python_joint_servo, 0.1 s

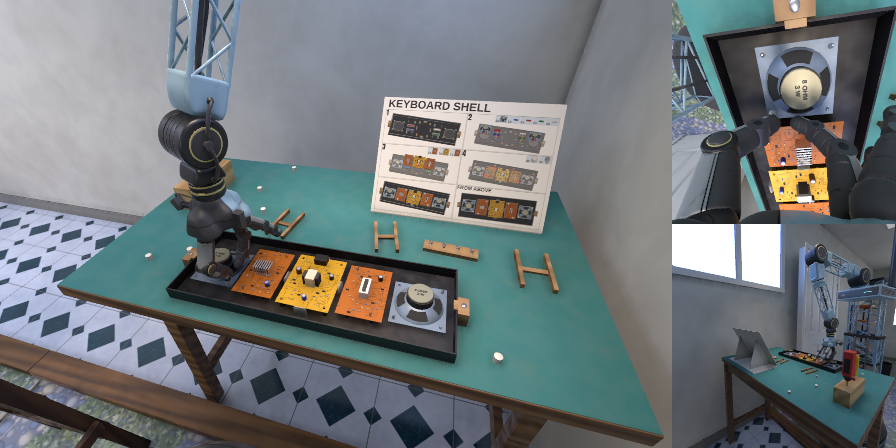R joints 1 78 6 125 16 -22 -17, 413 38 47, -2 0 -100, 100 4 -2, 13, tips 0 -17 173, 30 124 157, 0 19 178, -30 125 157. Torso joints 910. Base. Camera 87 -413 523, 69 41 -60, 48 -88 -4
arm.servo_j([0.020, 1.360, 0.104, 2.180, 0.277, -0.393, -0.298])
arm.gripper.move(0.013)
arm.move_thumb(0.000, -0.017, 0.173)
arm.move_index(0.030, 0.124, 0.157)
arm.move_middle(0.000, 0.019, 0.178)
arm.move_ring(-0.030, 0.125, 0.157)
torso.move(0.910)
base.move(0.000, 0.000, 0.000)

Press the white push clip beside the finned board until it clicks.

arm.servo_j([0.025, 1.352, 0.110, 2.195, 0.271, -0.426, -0.293])
arm.gripper.move(0.025)
arm.move_thumb(0.000, -0.029, 0.179)
arm.move_middle(0.000, 0.020, 0.178)
arm.move_ring(-0.030, 0.124, 0.157)
torso.move(0.909)
